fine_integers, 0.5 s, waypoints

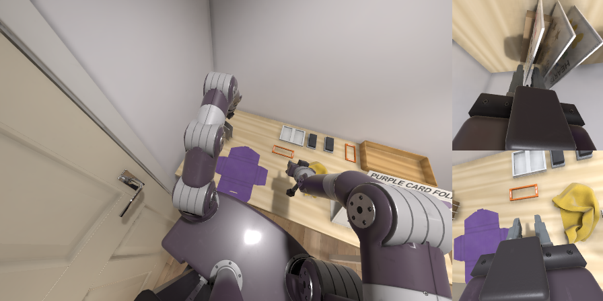R 448 -36 934, 66 24 -71, 28 -96 -6, 30. L 533 431 893, 7 36 -93, -98 20 0, 20. Base. Camera 0 40 1577, 44 30 -84, 56 -83 0
44848,-3633,93413,-27402,-3587,-11076,2958,53334,43109,89339,-17932,21892,3487,2015,0,0,0

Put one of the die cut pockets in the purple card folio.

44851,-3633,93399,-27392,-3580,-11083,2958,53290,43091,89688,-17935,21896,3486,15,1,13,1
